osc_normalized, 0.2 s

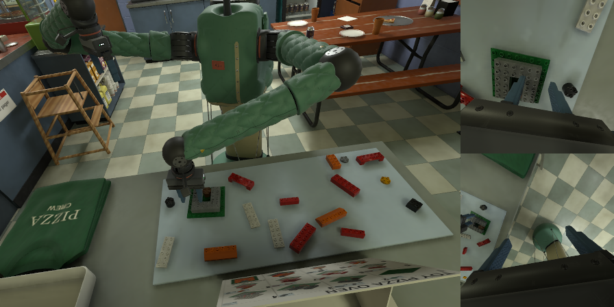R 576 -324 386, 0 0 -100, -52 -85 0, 110. L 817 -1 62, -1 -1 -100, 18 -98 0, 48. Base. Camera 1290 279 715, -72 -20 -66, -20 98 -8

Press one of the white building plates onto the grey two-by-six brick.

[0.004, -0.002, -0.003, 0.000, 0.000, 0.000, -1.00, 0.261, -0.062, 0.022, -0.006, 0.001, -0.046, 0.08, 0.000, 0.000, 0.000]
